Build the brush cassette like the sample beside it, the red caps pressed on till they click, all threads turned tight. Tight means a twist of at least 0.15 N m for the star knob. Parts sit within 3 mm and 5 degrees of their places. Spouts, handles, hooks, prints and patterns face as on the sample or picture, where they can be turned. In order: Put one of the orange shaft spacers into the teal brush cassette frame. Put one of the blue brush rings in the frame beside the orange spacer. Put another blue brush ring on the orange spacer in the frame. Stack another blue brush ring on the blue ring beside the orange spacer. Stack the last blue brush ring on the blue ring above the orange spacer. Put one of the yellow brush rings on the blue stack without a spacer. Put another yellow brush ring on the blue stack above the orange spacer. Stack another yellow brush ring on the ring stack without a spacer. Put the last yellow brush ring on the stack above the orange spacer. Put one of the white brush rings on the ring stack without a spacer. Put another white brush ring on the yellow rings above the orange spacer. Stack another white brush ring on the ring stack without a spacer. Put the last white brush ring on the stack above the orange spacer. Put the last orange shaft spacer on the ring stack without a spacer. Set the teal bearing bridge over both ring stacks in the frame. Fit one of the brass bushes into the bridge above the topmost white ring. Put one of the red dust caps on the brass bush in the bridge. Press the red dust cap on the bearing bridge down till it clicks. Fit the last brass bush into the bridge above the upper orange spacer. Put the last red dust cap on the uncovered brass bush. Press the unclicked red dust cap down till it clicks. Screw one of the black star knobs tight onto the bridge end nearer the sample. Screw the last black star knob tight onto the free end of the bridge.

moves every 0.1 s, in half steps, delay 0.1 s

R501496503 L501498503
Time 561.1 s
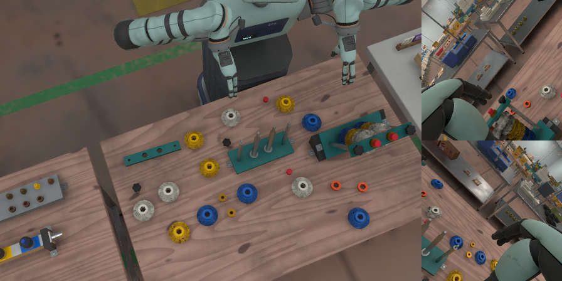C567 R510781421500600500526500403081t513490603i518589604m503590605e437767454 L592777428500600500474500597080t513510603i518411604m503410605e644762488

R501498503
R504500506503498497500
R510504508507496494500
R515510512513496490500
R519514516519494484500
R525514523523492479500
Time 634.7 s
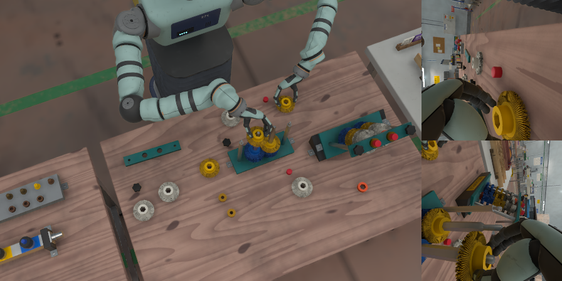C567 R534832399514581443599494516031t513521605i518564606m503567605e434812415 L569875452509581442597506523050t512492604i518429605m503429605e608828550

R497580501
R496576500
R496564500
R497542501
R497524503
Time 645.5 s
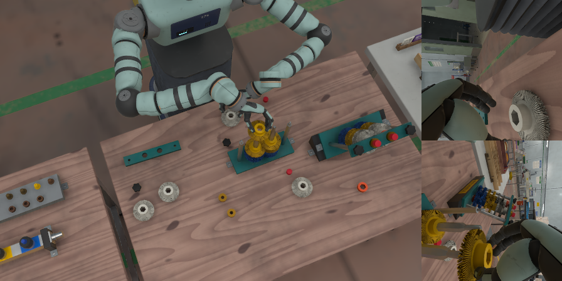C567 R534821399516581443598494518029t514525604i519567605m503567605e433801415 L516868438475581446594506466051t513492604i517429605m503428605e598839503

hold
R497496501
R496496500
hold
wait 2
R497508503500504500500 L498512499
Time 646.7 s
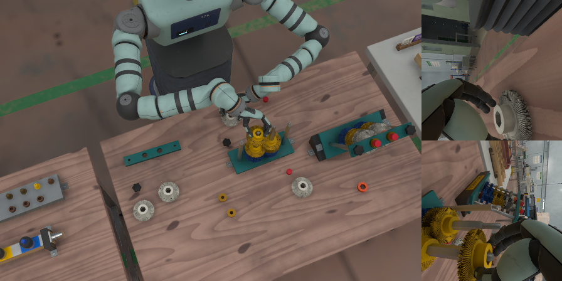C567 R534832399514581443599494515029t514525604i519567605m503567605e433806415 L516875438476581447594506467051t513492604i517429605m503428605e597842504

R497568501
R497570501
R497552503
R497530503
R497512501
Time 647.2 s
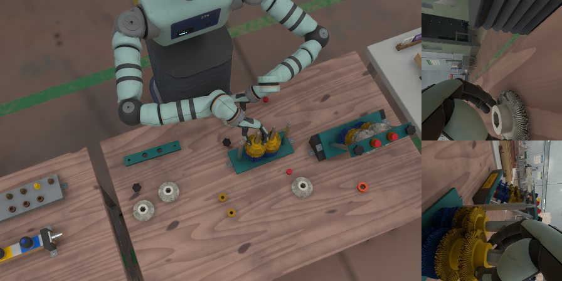C567 R534849399514581443599494515029t514526604i519568605m503567605e432817415 L516875438476581446594506467051t513492604i517429605m503428605e597843504

hold
hold
Lt501492500i500506500m500505500
Lt502485500i500510500
hold
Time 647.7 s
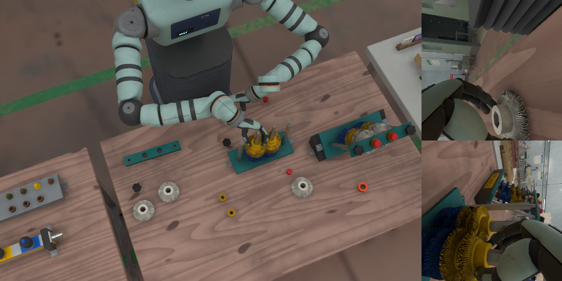C567 R534850399514581443599494515029t514526604i519568605m503567605e432818415 L516875438476581446594506467044t513488604i517432605m503431605e597843504

Lt501492500
Lt500494500i500504500
Lt500491500i500507500
Lt501488499i500510499
Lt501486498i500512498
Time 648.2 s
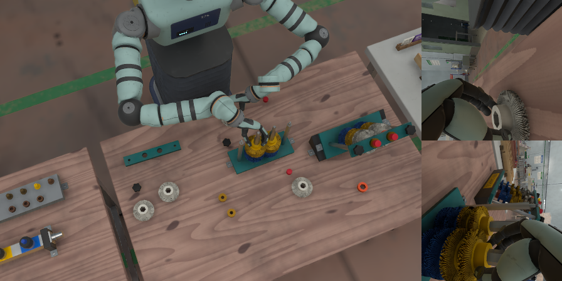C567 R534850399514581443599494515029t514526604i519568605m503567605e432818415 L516875438476581446594506467032t514479605i518436606m503433605e597843504

Lt502485496
Lt501487496
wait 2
Rt499498500i499492499
R499492502t500499500i500497500
R497486501i500501500m500501500
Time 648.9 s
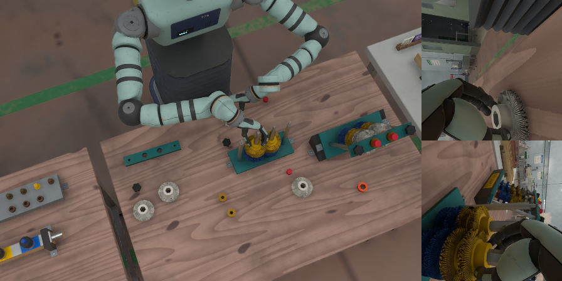C567 R534850399514581443599494515030t514525604i519568605m503567605e432818415 L516875438476581446594506467031t513478605i518436606m503433605e597843504

R496482505t500501500i500502500m500502500
R493480517t500499500i500502500m500503500
R493478529t500498500i500502500m500503500
R488476547t500493500i500505500m500506500
R482478557500498500500t500487500i499506500 L499496502
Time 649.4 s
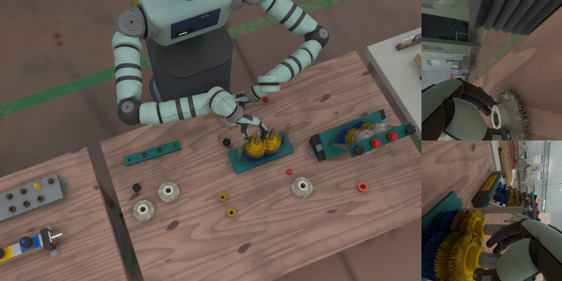C567 R533846402514581443599494515035t514523604i519570605m503569605e431816415 L516875438476581446594506467031t513478605i518436606m503433605e597843504

R463488535500494500500t499488500i499503500m500502500 L499484502
R443502504500488500500t499491500i499499500m500499500 L501470498500496500500
R423514478502482501500i499496500m500497500 L505448487500486500500
R409522463502480501500m500498500 L513428477500476500500
R403524456500480500500 L521418469500470500500
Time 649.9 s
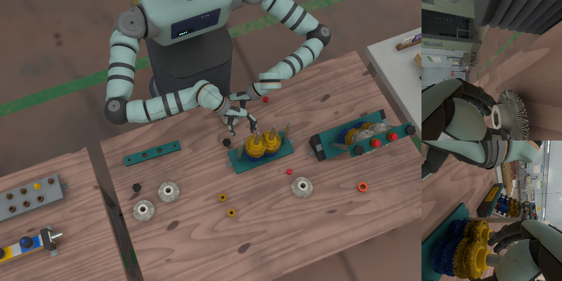C567 R521846407519581444597494523051t513509604i518573605m503572605e418815415 L517869437479581445596506472031t513478605i518436606m503433605e598839503

R404524454500482500500 L525412464498468499500
R407524451500486500500 L530410462498466499500
R410524450500488500500 L532410463500466500500
R410522450499490502500 L531410465500466500500
R410520446499492502500 L532408467500468500500
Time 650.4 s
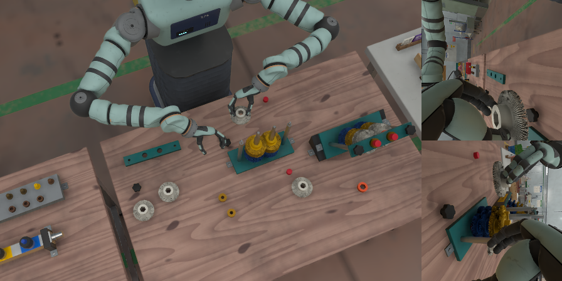C567 R495853394528581448592493538051t512508604i518571605m503571605e392813423 L525845427497581442600506502031t513478605i518436606m503433605e601823500

R413518443499494502500 L535408471500468500500
R416520439500494500500 L538412470498466499500
R421526439 L547422462498466499500
R424530441497500501500 L556438455500468500500
R432532443497504501500 L560470450500472500500
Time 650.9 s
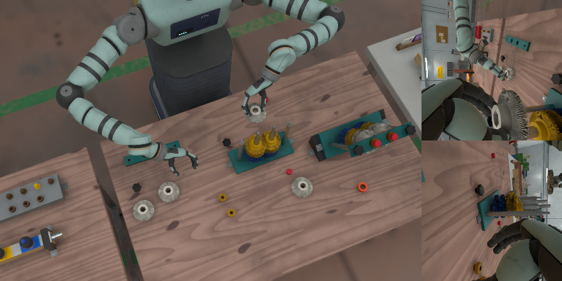C567 R471860377530581450590493544051t512508604i518571605m503571605e380816430 L536822417515581443594506533031t513478605i518436606m503433605e601807497

R440532451 L558496450498474499500
R455526466499504502500e504516500 L542508463498480499500
R473516481499504502500e505506498 L525510480498488499500
R488504493 L511506494
hold
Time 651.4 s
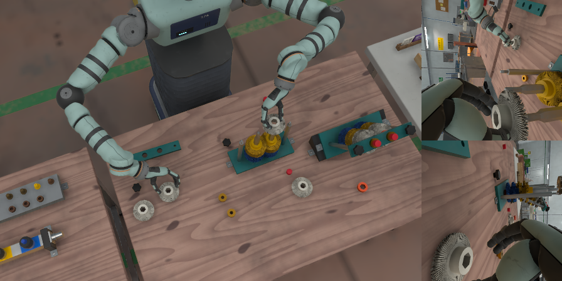C567 R457868365529581449591494541051t512508604i518571605m503571605e379821432 L549820405527581448585506552031t513478605i518436606m503433605e600805495

R501496503
hold
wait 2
R503496503 L500498504
hold
R503496503
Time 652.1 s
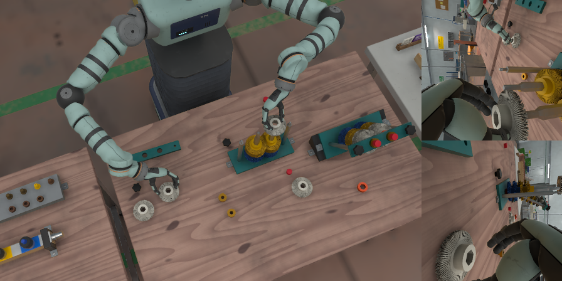C567 R457868365528581449591494541051t512508604i518571605m503571605e379821432 L549821405527581448585506552031t513478605i518436606m503433605e600805495

hold
hold
hold
R499508502 L500502504500496500500
R499522502 L502512505499492502500
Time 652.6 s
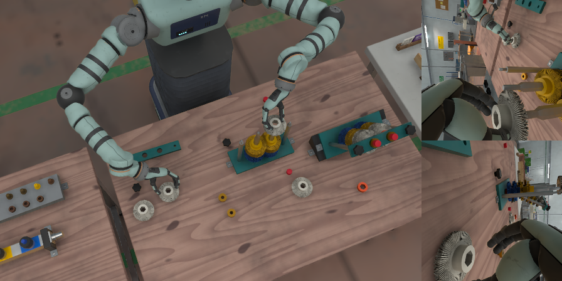C567 R457868365528581449591494541051t512508604i518571605m503571605e379821432 L550821405527581448585506553031t513478605i518436606m503433605e600805495

R501528503500502500500 L501534503499492502500
R501526503 L501554503
R501514503 L501560503
L501558503
R499496504 L499562502
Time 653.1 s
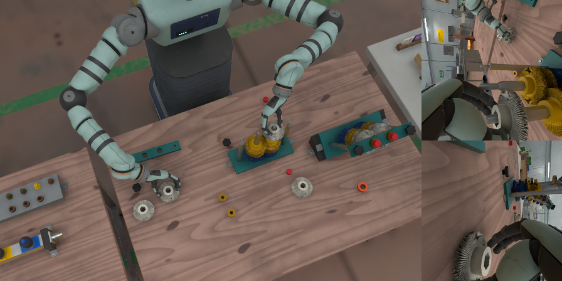C567 R457875365528581449591494540051t512508604i518571605m503571605e380825432 L550834405529581449582506557031t513478605i518436606m503433605e601811496

L499564504
L500550504
L501528503
L501510503
hold
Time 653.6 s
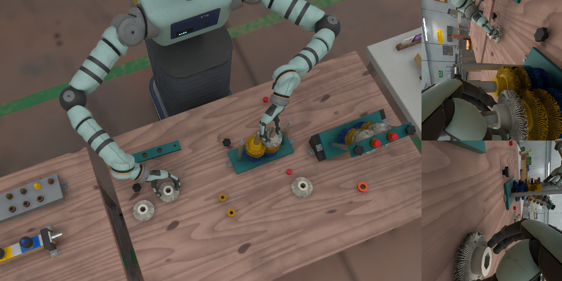C567 R457875365528581448591494540051t512508604i518571605m503571605e380825432 L550847405529581449582506556031t513478605i518436606m503433605e601820498

hold
Rt501506500i500494500m500495500
Rt502515500i500490500
Ri500491500
hold
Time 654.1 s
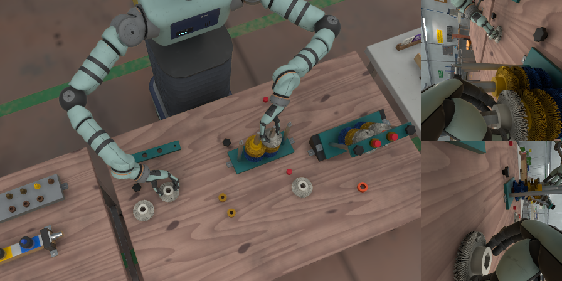C567 R457875365528581448591494540036t514517605i518564605m503567605e380825432 L550847405529581449582506556031t513478605i518436606m503433605e601820498

Rt501506500i500496500
Rt501509499i500493499
Rt501511499i500491499
Rt501513497i500488498
Rt501514496i500486497
Ri499484496
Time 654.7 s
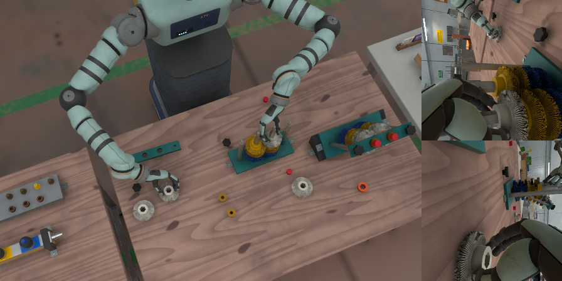C567 R457875365528581448591494540031t514521605i518564606m503567605e380825432 L550847405529581449582506556031t513478605i518436606m503433605e601820498

hold
hold
R503484503 Lt500499500i500506499
R507468505 L499492502t500499500i500501500
R524448516500502500500 L501486503t500501500i500499500m500499500
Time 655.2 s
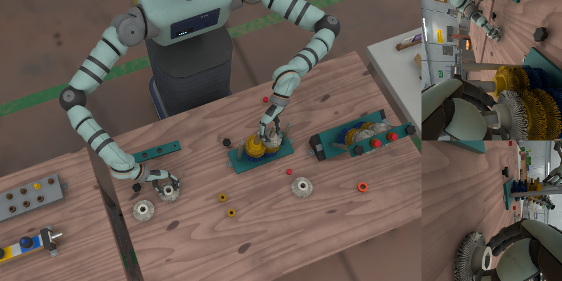C567 R457874365528581449591494540031t513521605i518563605m503567605e380825432 L550847405529581449582506556031t513478605i519435606m503433605e601820498

R543434527500506500500 L500484506t500501500i500498500m500498500
R553424536498506499500 L494482515t500502500i500498500m500497500
R560420538500506500500e512452485 L487478527t500502500i500497500m500496500
R565422538500506500500e523452479 L476474546t500511499i500493499m500492500
R567424537501506498500 L472476560t500511499i499496499
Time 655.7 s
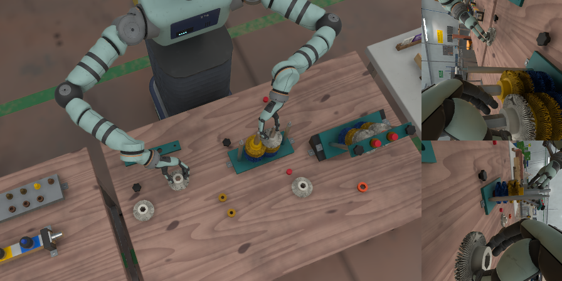C567 R469857372525581447593494536031t513521605i518563605m503567605e380814430 L548843408529581449582506557037t513481605i519432606m503430605e602818499

R572424536501506498500 L502494565m500497500
R574426535500506500500 L537516566t500504500m500501500
R577430534500506500500 L561530563m500503500
R579432533501506498500 L573538561m500504500
R580434531501506498500 L573538556
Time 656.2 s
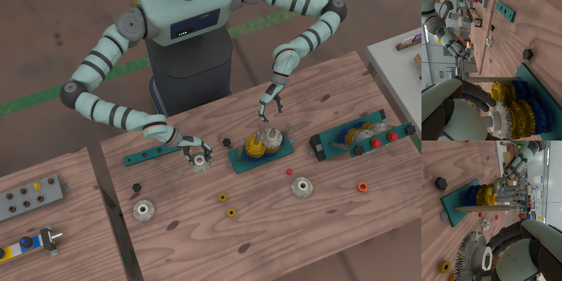C567 R488837381522581445595494530031t513521605i518563605m503567605e390804424 L553844425529581449582507557052t513492604i518428605m503426605e608815514

R580436531500506500500 L565534549
R582440532500506500500 L546524535
R584448533501508498500 L527514524
R588460534499508497500e589470485 L513506511
R591470537498506499500
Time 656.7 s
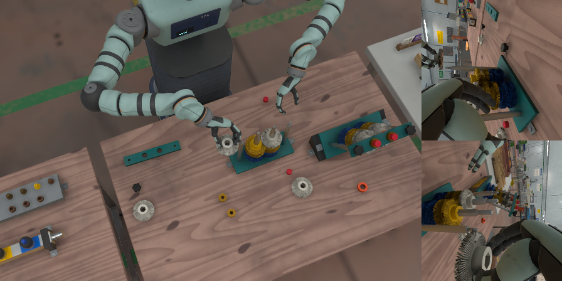C567 R511821389519581445597494524031t513521605i518563605m503567605e409796418 L568853436528581449582507556051t513492605i518428605m503429605e611810534

R585488540500506500500
R575506538
R553510529499504497500
R530508518
R512504509
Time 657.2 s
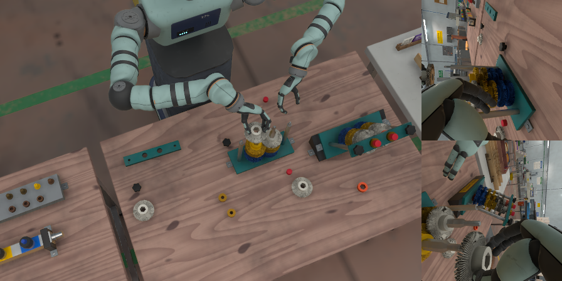C567 R533820398515581443598494518031t513521605i518563605m503567605e431792416 L568853436529581449582507557051t513492605i518428605m503429605e611809534

R500500504
hold
hold
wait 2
R496498500 L496496500
R494498500
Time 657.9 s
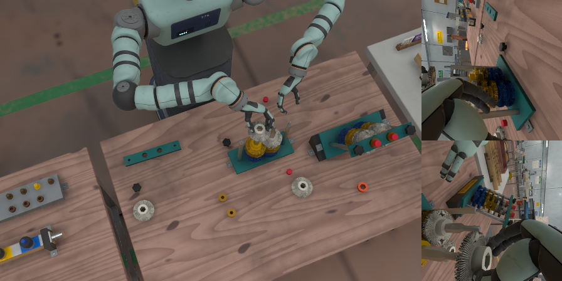C567 R535821399516581443598493518031t513521605i518563605m503567605e433792416 L568853436529581449582507557051t513492605i518428605m503429605e611809534

hold
R495496502
hold
hold
R499504502500504500500
R499512504499508502500
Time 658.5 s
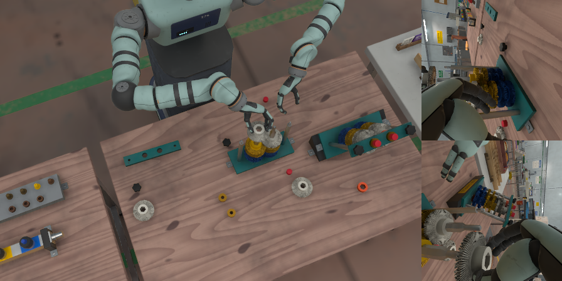C567 R534821399516581443598493518031t513521605i518563605m503567605e432792416 L568853436529581449582507556051t513492605i518428605m503429605e611810534

R499532504
R497552503500502500500
R497556501
R497550501
R497552503
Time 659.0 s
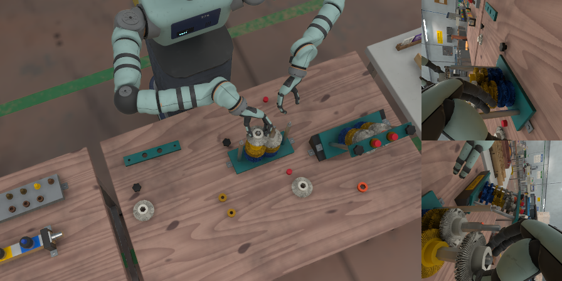C567 R535831400513581443599494514031t513521605i518563605m503567605e433798416 L568853436529581449582507557051t513492605i518428605m503429605e611810534

R497552503
R497540501
R497522501
R497508503
R497500503
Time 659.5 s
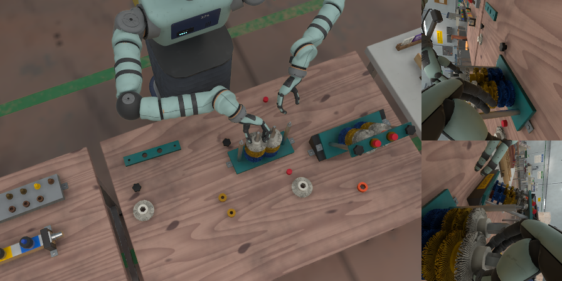C567 R535844400513581443599494514031t513521605i518563605m503567605e433806415 L568853436529581449582507557051t513492605i518428605m503429605e611810534

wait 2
R497494501t500501500i500492499
R497492501t500499500i500499500
R496488500i500501500m500501500
R495484502t500500499i500502500m500502500
R493482512t500499500i500502500m500503500
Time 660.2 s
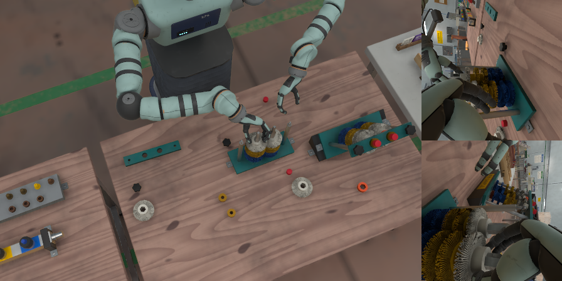C567 R535843400513581443599494514034t513519605i518564606m503567605e433805415 L568853436529581449582507557051t513492605i518428605m503429605e611810534

R492478525t500497500i500502500m500504500
R489474545t500489500i500508500m500508500
R484470563i500506500m500506500
R483456560i500503500m500502500e499462504
R486436546m500498500
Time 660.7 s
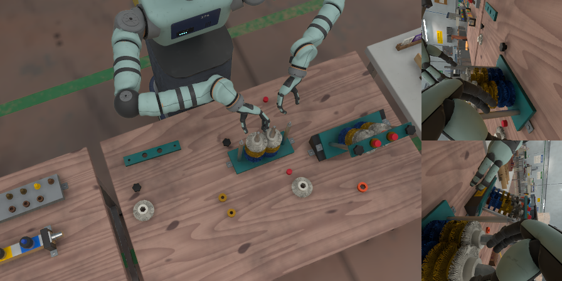C567 R532837409513581442599494514049t513511605i518571606m503575605e432801415 L568853436529581449582507556051t513492605i518428605m503429605e611810534

R495418519m500496500
R501406492
R502408484
R499418485
R499438491
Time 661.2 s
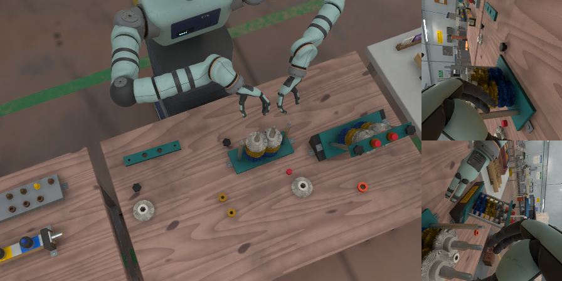C567 R532816412513581443599494514051t513508605i518571606m503571605e432787418 L568853436529581449582507557051t513492605i518428605m503429605e611810534

R499462497
R497482501
hold
R497496501
hold
B500500501
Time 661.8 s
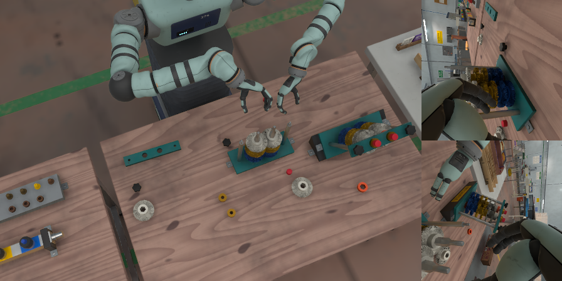C567 R532807411513581443599494514051t513508605i518571606m503571605e432782419 L568853436529581449582507557051t513492605i518428605m503429605e611810534

B504496509
B510490524
B517483540
B524478553
B528475562
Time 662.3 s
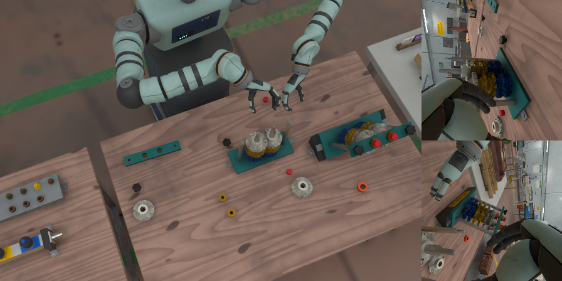C567 R540807411518581444597494523051t513508605i518571606m503571605e438783411 L574853439533581452577507564051t513492605i518428605m503429605e608810538

B529473566
R499496504 B529474565
B526476559
B521480549
B515486535
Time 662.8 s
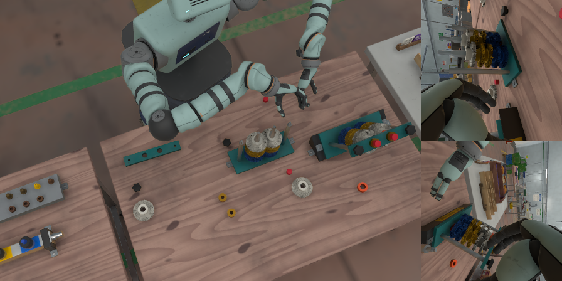C567 R562807410531581450589494545051t513508605i518571606m503571605e463782387 L588853446544581461560506580051t513492605i518428605m503429605e598810551

L497496503 B508493518
hold
hold
hold
hold
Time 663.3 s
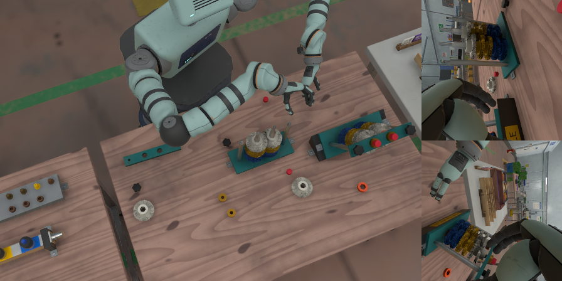C567 R566807412533581451587494550051t513508605i518571606m503571605e471782382 L591853448546581463556507583051t513492605i518428605m503429605e595809554

hold
hold
hold
hold
R499506491500496500500
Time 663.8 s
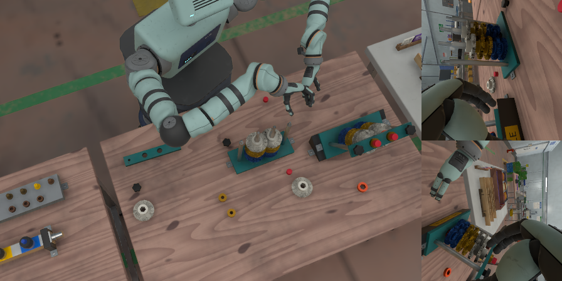C567 R567807411533581451587494550051t513508605i518571606m503571605e471782382 L591853448545581463556507583051t513492605i518428605m503429605e595810554

R501520477500492500500
R506540457500488500500
R511556440500482500500
R511566427501478498500
R511570423501478498500
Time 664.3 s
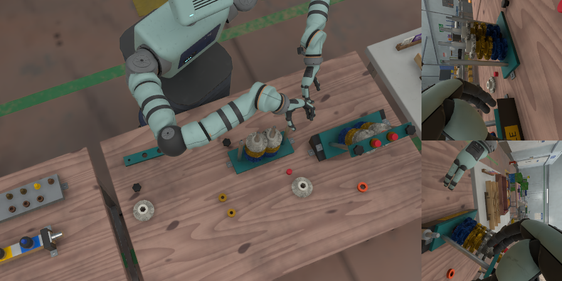C567 R569818400538581456580495560051t513508605i518571606m503571605e468791378 L591853448545581463556507583051t513492605i518428605m503429605e595810554

R511572423500478500500
R512574425498478499500
R512580432498478499500
R511584440498480499500
R510588446498480499500
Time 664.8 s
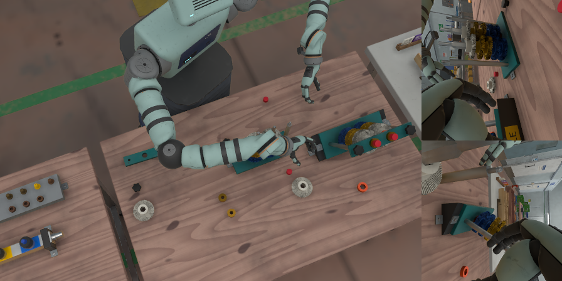C567 R573840380547581465566494575051t513508605i518571606m503571605e466810375 L591853448545581463556506583051t513492605i518428605m503429605e595810554

R511590451498480499500
R510590459498482499500
R507582466498484499500
R502560479498490499500
R499536491498494499500
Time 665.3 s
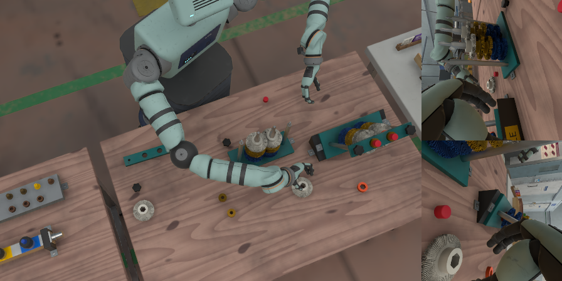C567 R577865368552581474552494585051t513508605i518571606m503571605e474827381 L591853448545581463556506583051t513492605i518428605m503429605e595810554

R498514499
hold
R497496501500500500500
hold
hold
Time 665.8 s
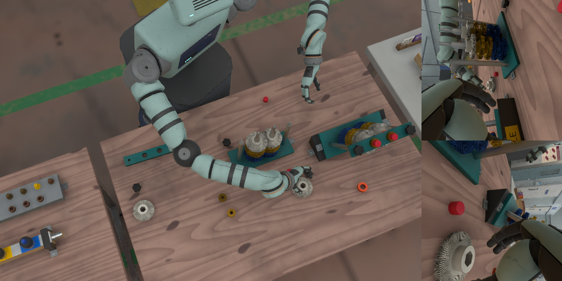C567 R577868368553581475551494586051t513508605i518571606m503571605e476830383 L591853448545581463556507583051t513492605i518428605m503429605e595810554

hold
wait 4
R497508501
R497522501
R497528501
R496526500
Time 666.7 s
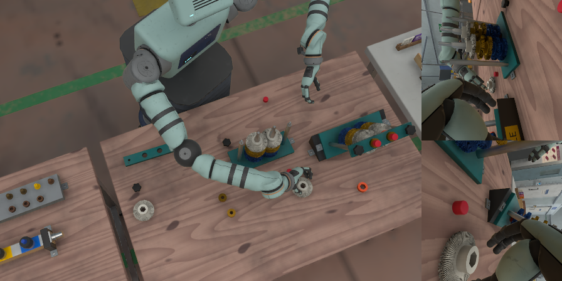C567 R577871368553581475551494586051t513508605i518571606m503571605e477831384 L591853448545581463556507583051t513492605i518428605m503429605e595810554

R497514503
hold
hold
R496496500t500505500i500494500m500496500
Rt502515500i500490500
hold
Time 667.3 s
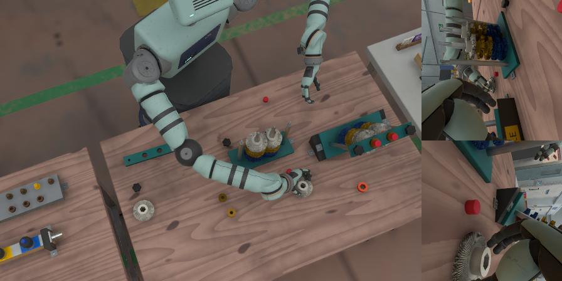C567 R577875368553581475551494586049t513509605i518570606m503570605e477833385 L591853448545581463556507583051t513492605i518428605m503429605e595810554

hold
Rt500506500i499497500m500499500
Rt501509499i499494499
Rt501511498i499492498
Rt501513496
Rt501512496
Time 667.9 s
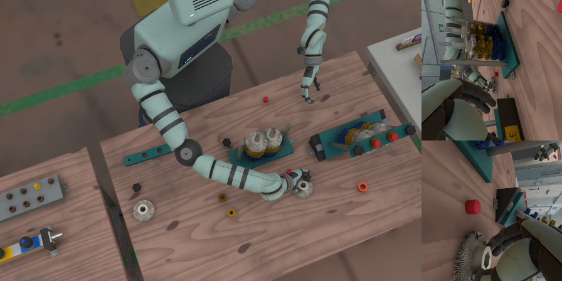C567 R577875368553581475551494586032t514521605i518564606m503567605e477833385 L591853448545581463556507583051t513492605i518428605m503429605e595810554

hold
hold
R497482503500502500500
R495466502500504500500e492482488
R491442507498514499500e475470475
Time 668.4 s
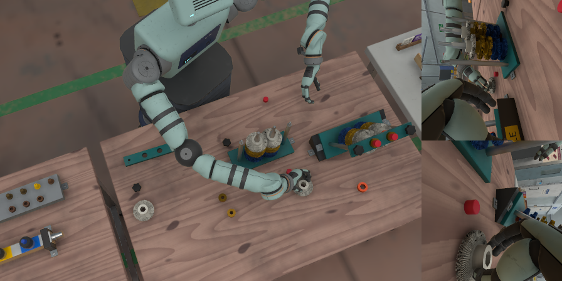C567 R577874368552581474551494586031t514523604i517566605m503567605e477833385 L591853448545581463556507583051t513492605i518428605m503429605e595810554

R485420516498524499500e461458468
R480406524501528498500e457442466
R475402531503530499500e460432470
R472402534502532501500
R471404536502532501500
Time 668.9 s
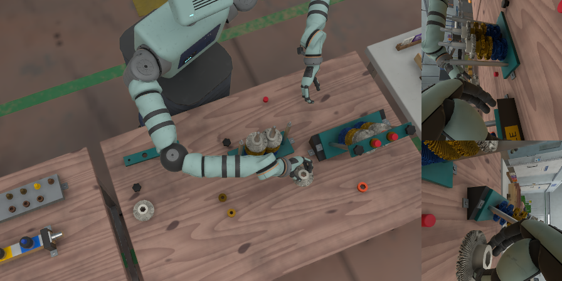C567 R573853372546580463568494573031t514523604i517566605m503567605e466819376 L591853448545581463556507583051t513492605i518428605m503429605e595810554

R470404540502532501500
R468406543502532501500
R464412548500532500500
R459422555500532500500
R453438565503532499500
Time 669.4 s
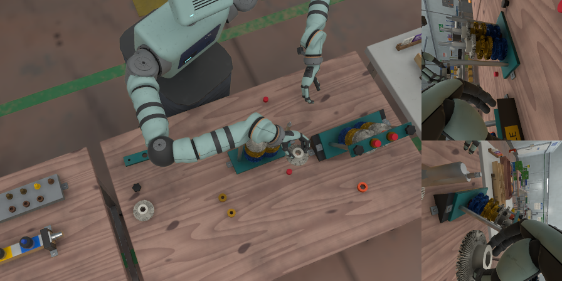C567 R564828383533580450587494549031t514523604i517566605m503567605e460798374 L591853448545581463556507583051t513492605i518428605m503429605e595810554

R446456573502530501500
R443478574502528501500
R446496567502526501500
R462508548502520501500
R478512528501512503500
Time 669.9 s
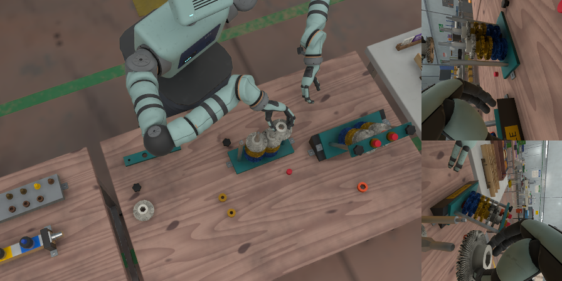C567 R550818401519580443597493523031t514523604i517566605m503567605e459785377 L591853448545581463556507583051t513492605i518428605m503429605e595810554

R489510513
hold
R496498500502500501500
hold
R497498501
